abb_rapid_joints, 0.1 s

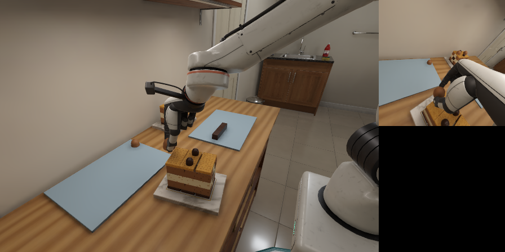R joints -22 0 124 -62 47 93, 585 106 183, 17 14 -98, 71 -70 2, 18, tips 21 37 177, 21 91 178, 9 62 95, -14 59 84, -31 58 76. Torso joints 537. Base. Camera 261 506 509, 46 -75 -47, -85 -52 -1
MoveAbsJ [-21.8,-0.5,123.6,-62.4,47.4,92.8], vmax, fine, tool0;
g_MoveTo 18.2;
Set_thumb [21.3,37.0,176.6];
Set_index [21.4,91.0,177.9];
Set_middle [8.9,62.1,94.8];
Set_ring [-14.4,59.0,84.4];
Set_little [-30.7,57.9,76.0];
Set_torso [537.4];
Set_base [0.0,0.0,0.0];

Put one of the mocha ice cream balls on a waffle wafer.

MoveAbsJ [-22.2,-4.1,127.0,-61.4,48.4,91.4], vmax, fine, tool0;
g_MoveTo 3.6;
Set_thumb [21.6,41.7,175.6];
Set_index [21.8,85.9,176.8];
Set_middle [8.8,61.9,95.4];
Set_ring [-14.2,58.8,84.6];
Set_little [-30.0,57.6,76.4];
